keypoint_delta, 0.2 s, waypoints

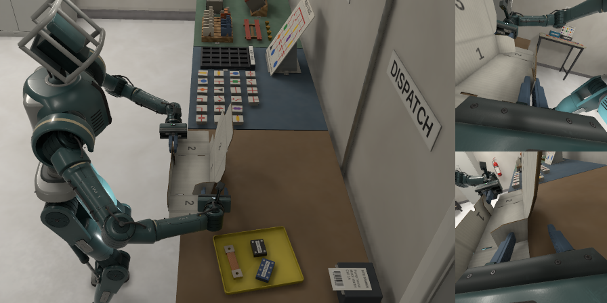R -6 1174 1133, 1 35 94, 100 0 -1, 66. L -176 1175 1360, 7 17 -98, -100 0 -7, 6. Base. Camera 2125, 2 66 75, 100 -3 0

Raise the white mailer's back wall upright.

R500513539529478506458479509 L500500499506501500495501500 B500501500
